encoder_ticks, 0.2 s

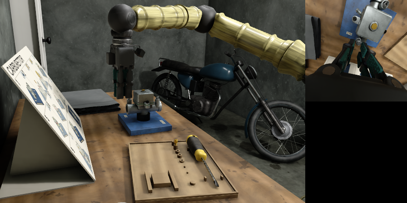R joints 118 43 70 96 110 88 -150, 775 -215 939, 1 0 -100, -33 94 0, 19. Torso joints 448. Camera 746 655 1164, -8 -96 -28, -100 8 1
3395,2540,2840,3141,3297,3044,336,19,448

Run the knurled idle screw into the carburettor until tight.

3401,2541,2832,3140,3302,3039,398,0,448
